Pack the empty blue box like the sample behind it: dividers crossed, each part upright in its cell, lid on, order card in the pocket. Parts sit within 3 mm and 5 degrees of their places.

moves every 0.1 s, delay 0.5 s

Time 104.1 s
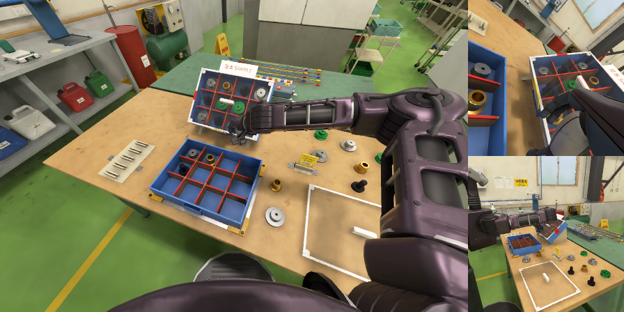C552 R510601353499599513451488586044t513511605i520567605m506568605r492534555l482532550e583542303 E500552

R557505500
R557505500
R557505500
R556505500
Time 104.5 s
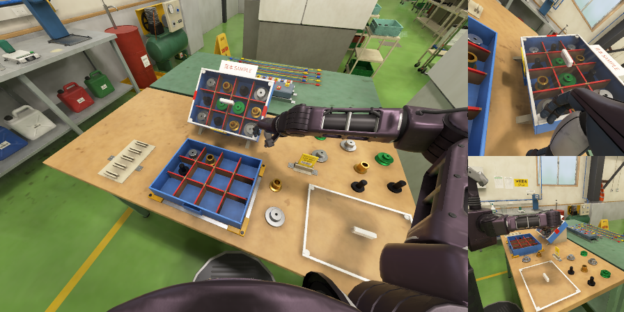C552 R533603353499599513451488586044t513511605i520567605m506568605r492534555l482532550e598543290 E500552

R557505500
R557506500
R556507500500501499500
R550510499e506508487
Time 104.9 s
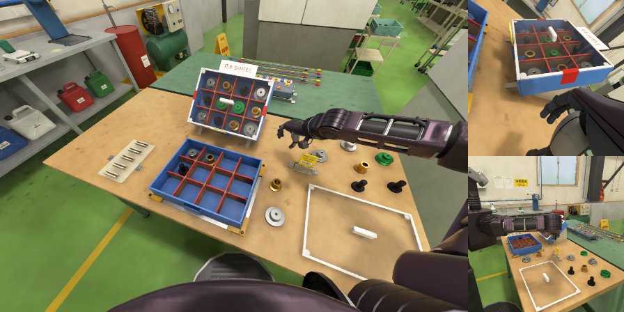C552 R558605353499599513451488587044t513511605i520567605m506568605r492534555l482532550e607543278 E500552

R543514499e504508492
R529517500e501508498
R516518500
R506513500
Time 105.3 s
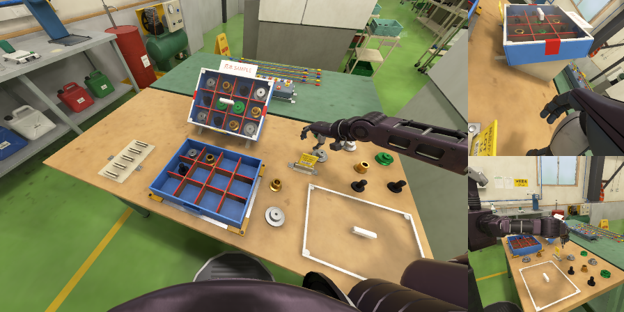C552 R578608353499599513452488587044t513511605i520567605m506568605r492534555l482532550e612546269 E500552

hold
R498500499500500500500
R498499499
hold
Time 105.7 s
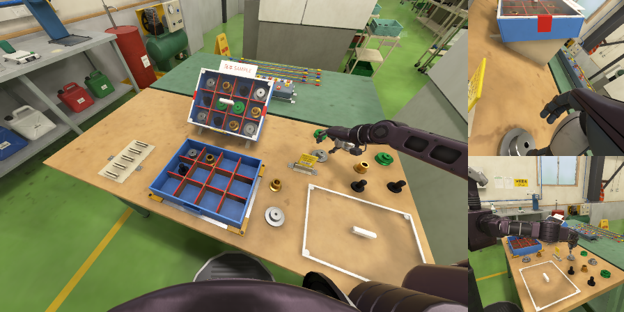C552 R592614353499599513452489587044t513511605i520567605m506568605r492534555l482532550e612549267 E500552

R498503499
R497510498
R497516498t500505500i499495500m500495500
R498518499
R499514500t500505500i500495500m500495500
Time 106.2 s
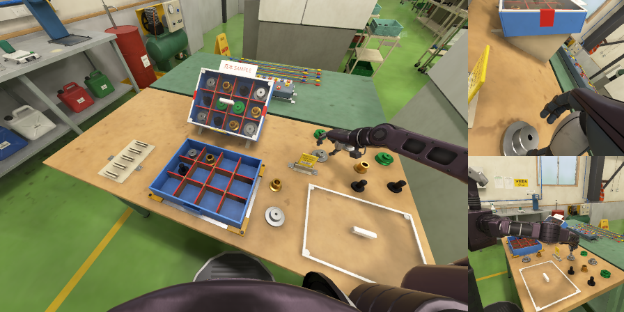C552 R592616353499599512452489587044t513511605i520567605m506568605r492534555l482532550e612550267 E500552

R499507499t500505500i500495500m500495500
Rt500504500i500495500m500495500
R499500499t500501500i500499500m499500500
Rt501509498i500497499m500497499
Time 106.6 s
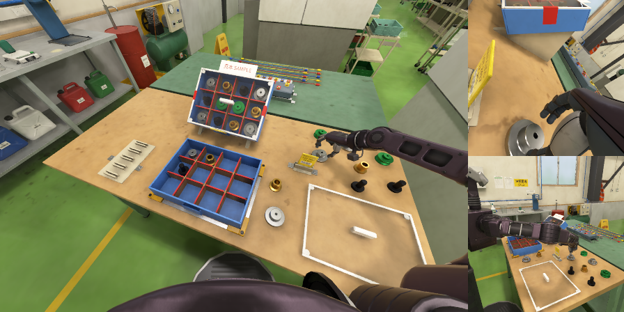C552 R592621353499599512452489587037t513514605i520564605m506564605r492534555l482532550e612552269 E500552

Rt502518495i499493498m500493497r500500498l500500498
Rt502523493i499489497m500489496
Rt502521494r500500497l501500498
Rt501521494i498488498m499488497l501500498
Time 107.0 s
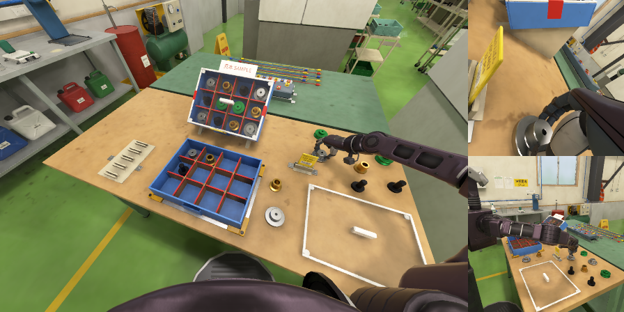C552 R592623353499599512452489587032t512516605i520561606m505561605r492534555l482532550e612553269 E500552

Rr500500498
Rr500500498l500500498
hold
R498499499r500500498l500500498
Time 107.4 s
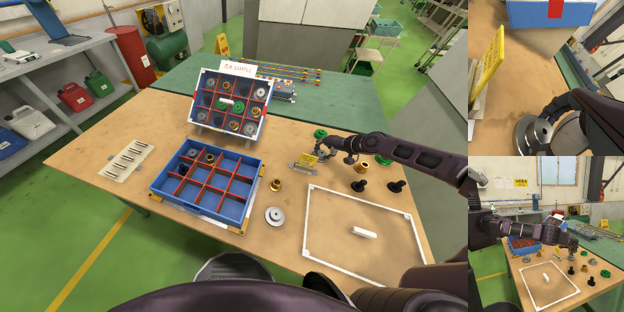C552 R592623353499599512452489587029t513519604i520560605m505561605r492534552l483533547e612553269 E500552

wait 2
Ri499489497m501489496r499501498l500501499
hold
R498497499
R497488499
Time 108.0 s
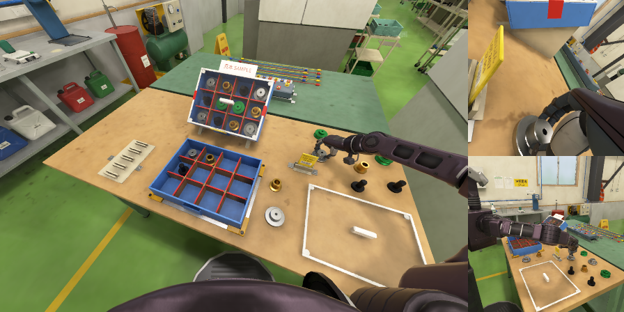C552 R592623353499599512452489587029t512519604i520560606m504560605r492533549l483533544e612553269 E500552

R493477499
R479467499
R464464498
R450471498500499500500
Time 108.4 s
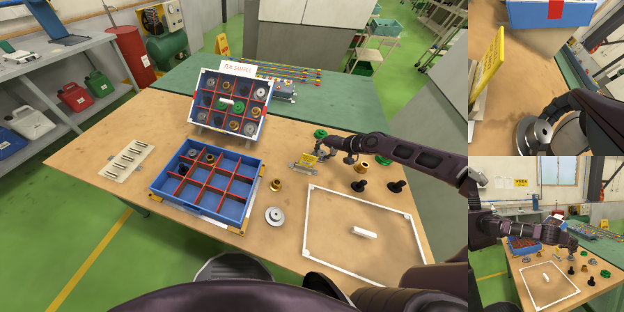C552 R591623353499599512452489587029t512518604i520560605m505560605r491534548l482534543e612553269 E500552

R443481498
R440488497
R440490494
R440491490
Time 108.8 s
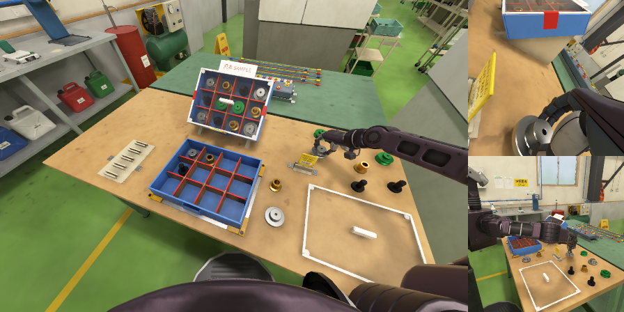C552 R584613353499599512452489587029t512518604i520560605m505560605r491534548l482534543e612548268 E500552

R441491487500499501500
R442491483
R443490479e486499521
R445491475e484498522
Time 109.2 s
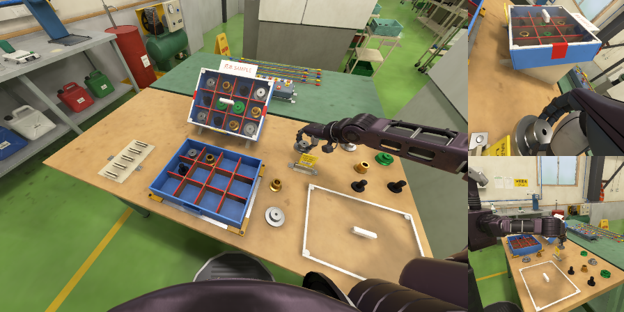C552 R559607351499599512451489587029t512518604i520560605m505560605r491534548l482534543e609544274 E500552

R447491473500499500500e482499523
R449494471500499500500e478502525
R452496473e474500527
R463501479
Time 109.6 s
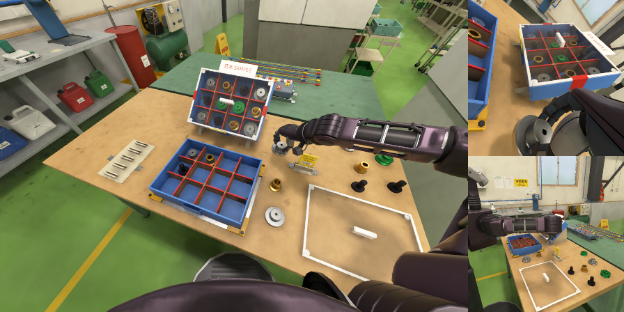C552 R537604344499599512451489586029t512518604i520560605m505560605r491534548l482534543e604545282 E500552

R476506486
R489506493
hold
hold
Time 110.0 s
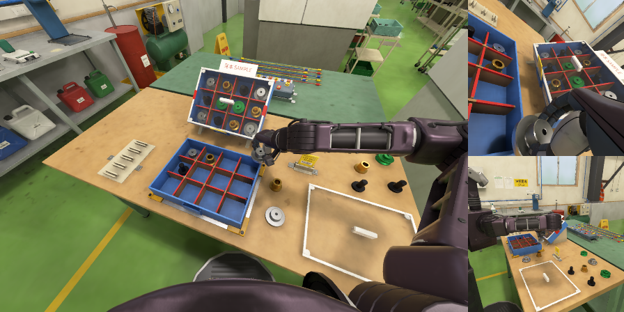C552 R519602335499599512450489586029t512518604i520560605m505560605r491534548l482534543e595545293 E500552

hold
R498508498
R499519498
R499529499
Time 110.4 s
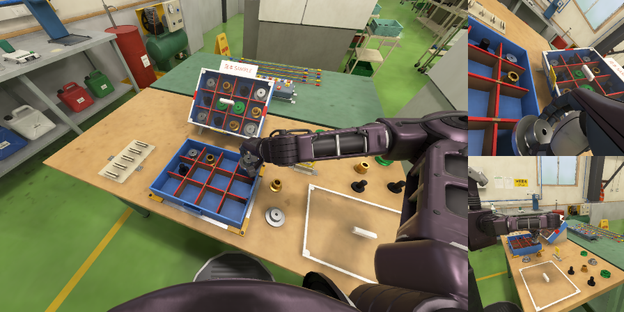C552 R513605332499599512450489586029t512518604i520560605m505560605r491534548l482534543e591547297 E500552

R500531500
R499527499
R499520498t501517496i499492498m500492497r500501500l500501500
R499512499t500506499i500497499m500497499
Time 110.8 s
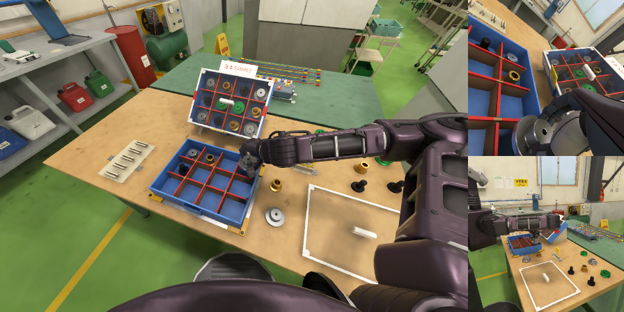C552 R513609332499599512450489586029t512518604i520560605m505560605r491534548l482534543e591550297 E500552

R499508499t500499500i500501500m500501500r500499500l500499500e498503501
R499504499t500497500i500503500m500503500r500499500l500499500
Rt500496500i500505500m500505500
hold
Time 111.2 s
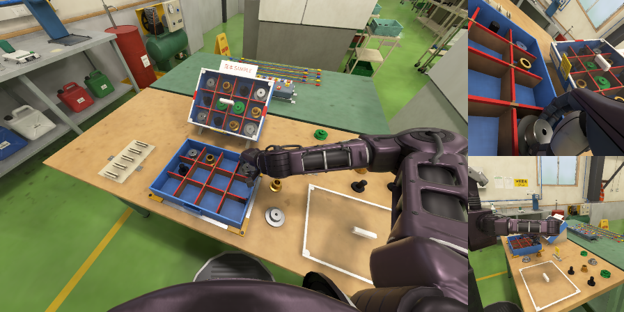C552 R513620332499599512450489586029t512518604i520560605m505560605r491534548l482534543e590558297 E500552

Rt500497500m500501500r500500501l501500501
Rt500499500r500500503l500500502
Rl500499503
R499498500i499500500r500500505l500500504
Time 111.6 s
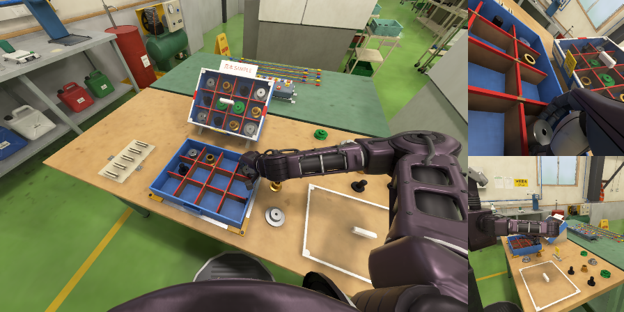C552 R513622332499599512450489586037t512514605i520564605m505565605r492534548l482533543e589558298 E500552

R499489500r500500503
R500477499r500501503l501500503
R501462499r500500502
R504452498500501500500
